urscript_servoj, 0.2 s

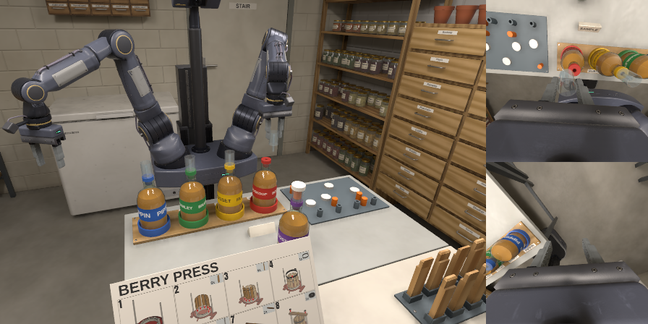R joints -18 9 -75 91 -2 70 -25, 280 -541 1032, 0 0 -100, -49 -87 0, 60. L joints -38 1 -21 110 -20 76 22, 346 196 1064, 0 1 -100, -2 -100 -1, 35. Torso joints 492. Base. Camera 1269 -271 1447, -84 32 -43, 34 94 2
servoj([-0.3120, 0.1624, -1.3095, 1.5845, -0.0430, 1.2252, -0.4449]) # right
rq_move(115) # right
servoj([-0.6667, 0.0191, -0.3671, 1.9152, -0.3437, 1.3292, 0.3783]) # left
rq_move(174) # left
set_torso([0.492])
set_base([0.000, 0.000, 0.0000])

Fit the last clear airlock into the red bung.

servoj([-0.3128, 0.1616, -1.3097, 1.5848, -0.0435, 1.2253, -0.4445]) # right
servoj([-0.6855, 0.0419, -0.3414, 1.9632, -0.3281, 1.2737, 0.4201]) # left
rq_move(187) # left
set_base([0.000, 0.000, -0.0001])
